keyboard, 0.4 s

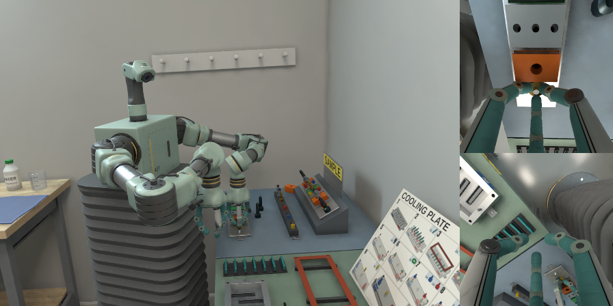R -78 517 1058, 0 100 0, -37 0 93, 30, tips 0 -22 147, 20 12 147, -20 12 147. L 1 616 1318, -2 100 -2, 85 3 52, 14, tips 0 13 147, 14 -8 147, -14 -8 147. Base. Camera 1502, -1 25 97, 100 6 0

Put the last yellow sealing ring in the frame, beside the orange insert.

L> f6 x14
